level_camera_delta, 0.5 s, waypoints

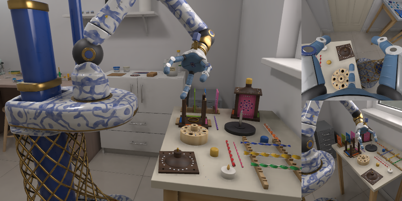R 102 136 658, -41 50 -76, -75 28 60, 109, tips 0 -64 147, 53 31 147, -53 31 147. Base. Camera 363, 0 28 96, 100 2 0

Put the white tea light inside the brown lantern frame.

R569570398547558452466t500514500i482490500m518490500 B500500500
